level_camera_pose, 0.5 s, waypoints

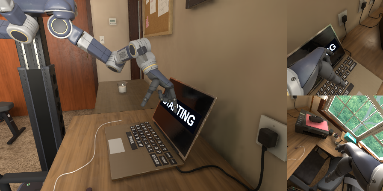R -430 -63 440, 0 100 0, 20 0 -98, 96, tips 15 -12 123, 21 106 124, 4 106 125, -13 107 122, -28 104 102. L 52 227 588, -20 92 -33, -97 -16 16, 72, tips 15 12 123, 15 -105 123, 6 -44 74, -10 -40 66, -22 -39 60. Camera 403, -1 30 95, 100 2 0
R393484360500600500520500402096t500500500i500500500m500500500r500500500l500500500 L513557397480592467403484516072t500500500i500500500m500500500r500500500l500500500

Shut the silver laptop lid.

L525532421484596476402487516072i500499500m500500499
